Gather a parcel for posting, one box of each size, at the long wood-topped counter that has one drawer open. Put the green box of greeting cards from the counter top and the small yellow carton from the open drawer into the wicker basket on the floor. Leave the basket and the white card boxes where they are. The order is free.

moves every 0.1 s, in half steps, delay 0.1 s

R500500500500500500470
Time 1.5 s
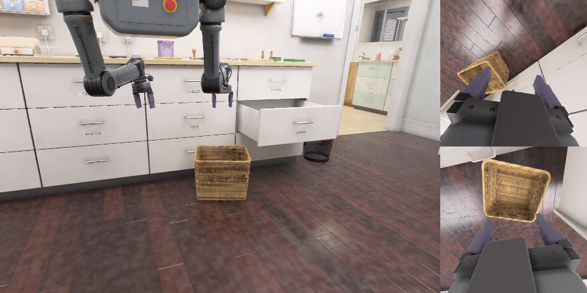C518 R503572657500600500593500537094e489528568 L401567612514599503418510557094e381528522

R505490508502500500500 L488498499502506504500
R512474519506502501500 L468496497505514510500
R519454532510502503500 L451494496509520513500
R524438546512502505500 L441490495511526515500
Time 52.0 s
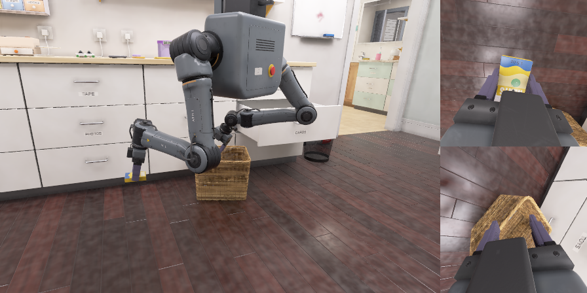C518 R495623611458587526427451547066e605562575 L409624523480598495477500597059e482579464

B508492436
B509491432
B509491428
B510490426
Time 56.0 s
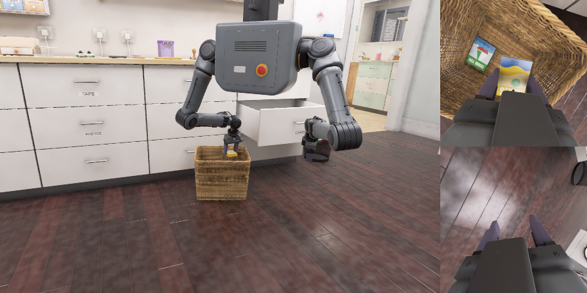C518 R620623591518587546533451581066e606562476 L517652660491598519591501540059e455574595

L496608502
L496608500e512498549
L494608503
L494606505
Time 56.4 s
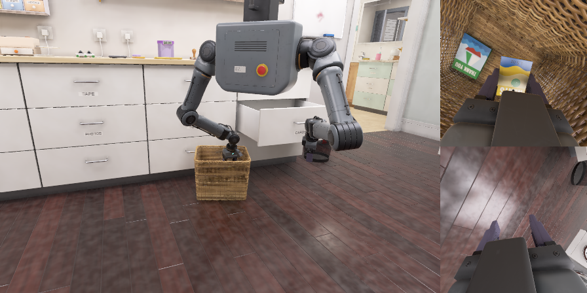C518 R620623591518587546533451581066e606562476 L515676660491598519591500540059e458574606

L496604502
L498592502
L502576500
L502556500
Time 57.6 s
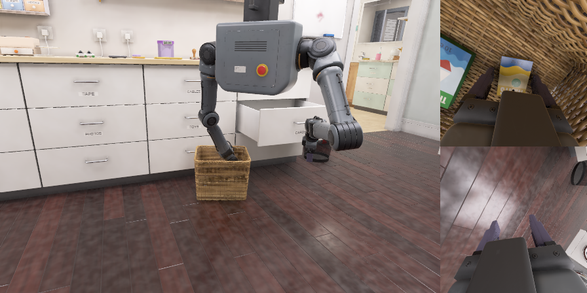C518 R620623591518587546533451581066e606562476 L514706661492598519592500540084e484578614

hold
hold
L502480496
L503458494e438498485
L499446490500498502500e430494484
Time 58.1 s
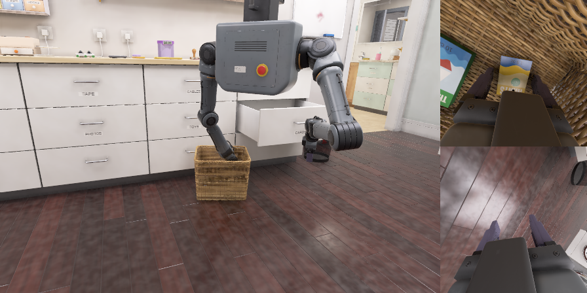C518 R621622591518587546533451581066e606562476 L515703661492598519591500540084e477577612

L497436492e434492482
L499422494
L504412496
L504406496
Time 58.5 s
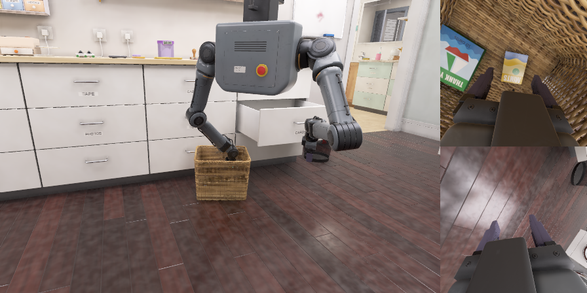C518 R620623591518587546533451581066e606562476 L515688659491598519591500541084e462575607

L502402498
L500402498e460486475
L500402498
L502400498
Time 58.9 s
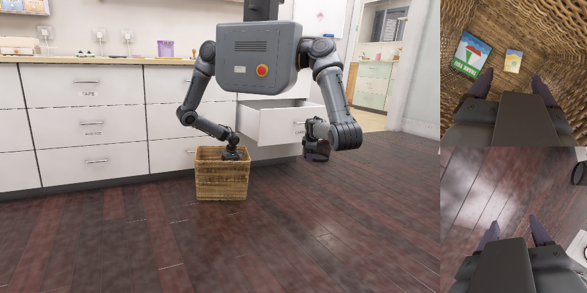C518 R620623591518587546533451581066e606562476 L515666658491598519591500541084e453573601

L502400498500500500500
L502402498
L502402496
L502404496
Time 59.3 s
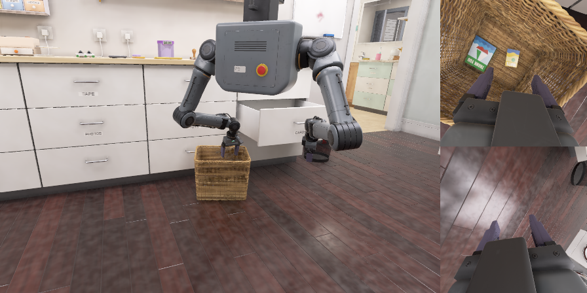C518 R620623591518587546533451581066e606562476 L516644658492598519591499541084e458575587

L500412498
L500430498
L500448500
L498472500e533506487
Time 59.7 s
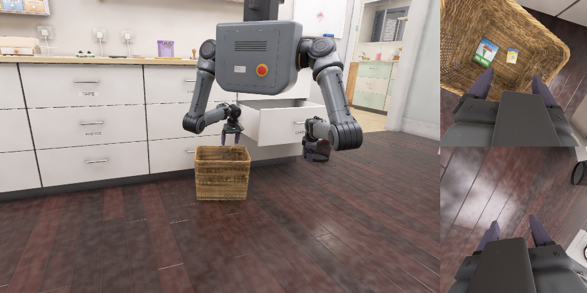C518 R620623591518587546533451581066e606562476 L516626657492598519591499541084e471578575

hold
hold
hold
hold
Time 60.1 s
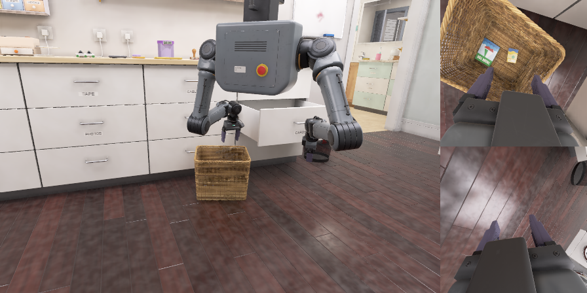C518 R620623591518587546533451581066e606562476 L516624657491598519591500541084e473578575

hold
hold
hold
hold
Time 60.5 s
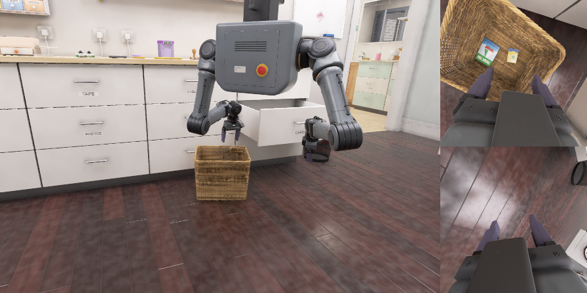C518 R620623591518587546533451581066e606562476 L516624657491598519591500541084e473578575

hold
hold
hold
hold
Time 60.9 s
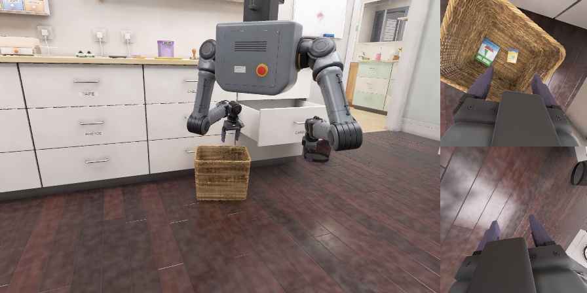C518 R620623591518587546533451581066e606562476 L516624657491598519591500541084e473578575

done
